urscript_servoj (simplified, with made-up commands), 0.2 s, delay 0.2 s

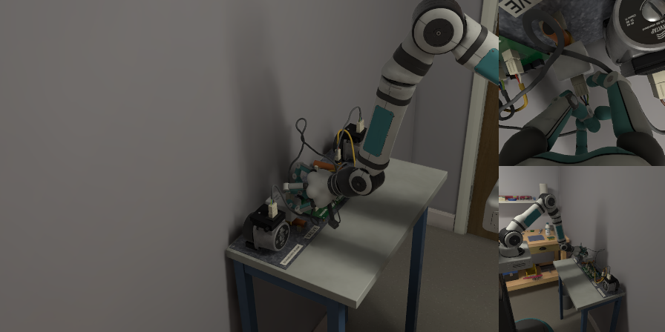R joints -21 47 119 27 -48 -21, 675 144 116, 87 -3 -49, 48 22 85, 38, tips 0 28 100, 23 -6 146, 16 22 108, -16 22 108, -23 -7 147. Torso joints 805. Base. Camera -16 1241 1010, 52 -68 -52, -82 -56 -9
servoj([-0.3643, 0.8266, 2.0723, 0.4728, -0.8461, -0.3670])
rq_move(193)
set_thumb([0.000, 0.028, 0.100])
set_index([0.023, -0.006, 0.146])
set_middle([0.016, 0.022, 0.108])
set_ring([-0.016, 0.022, 0.108])
set_little([-0.023, -0.007, 0.147])
set_torso([0.805])
set_base([0.000, 0.000, 0.0000])

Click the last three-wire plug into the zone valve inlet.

servoj([-0.3928, 0.6311, 2.2481, 0.6348, -0.7442, -0.4641])
rq_move(192)
set_index([0.024, -0.007, 0.147])
set_middle([0.016, 0.022, 0.109])
set_ring([-0.016, 0.022, 0.109])
set_base([0.000, 0.000, -0.0002])
